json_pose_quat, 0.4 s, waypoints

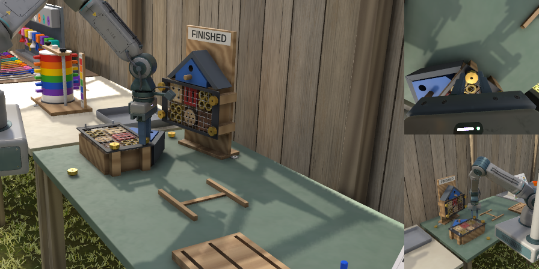R 523 137 102, 2 -1 -100, -59 -81 0, 29. Base. Camera 119 -1332 597, 36 88 -30, 93 -37 3
{"arm": {"position": [0.523, 0.137, 0.102], "rotation": [0.000, 0.951, -0.308, 0.009], "gripper": 0.029}, "base": [0.000, 0.000, 0.000]}

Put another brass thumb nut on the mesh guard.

{"arm": {"position": [0.523, 0.138, 0.101], "rotation": [0.001, 0.696, -0.718, 0.011], "gripper": 0.019}}
